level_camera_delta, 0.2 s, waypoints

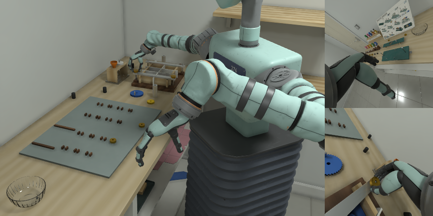R -135 739 1802, -1 100 -5, -100 -1 -2, 21, tips 11 21 105, 20 55 105, 5 54 105. L 3 466 639, 0 100 0, 91 0 42, 81, tips 13 10 103, 18 -89 104, 3 -90 105. Base. Camera 828, 1 48 88, 100 -2 0

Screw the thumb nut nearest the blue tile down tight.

R501500499499547498482t504524492i498489497m499491496 L500500500500500500500 B500500500
